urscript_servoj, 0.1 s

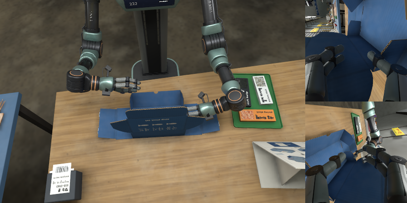R joints 23 13 98 85 -99 -50, 505 -86 191, 0 94 -35, 17 34 92, 43, tips 0 -31 145, 12 29 146, -12 29 146. L joints 37 9 62 75 -90 -81, 630 97 115, 13 -92 -38, -3 37 -93, 49, tips 0 33 145, 12 -33 146, -12 -33 146. Torso joints 661. Base. Camera 936 7 922, -44 -3 -90, 5 100 -5
servoj([0.4048, 0.2185, 1.7080, 1.4803, -1.7216, -0.8787]) # right
rq_move(167) # right
set_thumb([0.000, -0.031, 0.145]) # right
set_index([0.012, 0.029, 0.146]) # right
set_middle([-0.012, 0.029, 0.146]) # right
servoj([0.6532, 0.1512, 1.0842, 1.3022, -1.5726, -1.4057]) # left
rq_move(157) # left
set_thumb([0.000, 0.033, 0.145]) # left
set_index([0.012, -0.033, 0.146]) # left
set_middle([-0.012, -0.033, 0.146]) # left
set_torso([0.661])
set_base([0.000, 0.000, 0.0000])

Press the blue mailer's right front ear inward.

servoj([0.4133, 0.2124, 1.6947, 1.4738, -1.7254, -0.8811]) # right
set_index([0.012, 0.030, 0.147]) # right
set_middle([-0.012, 0.030, 0.147]) # right
servoj([0.6969, 0.1457, 0.9491, 1.2974, -1.5531, -1.4740]) # left
rq_move(86) # left
set_thumb([0.000, 0.068, 0.142]) # left
set_torso([0.660])
set_base([-0.009, 0.000, 0.0006])
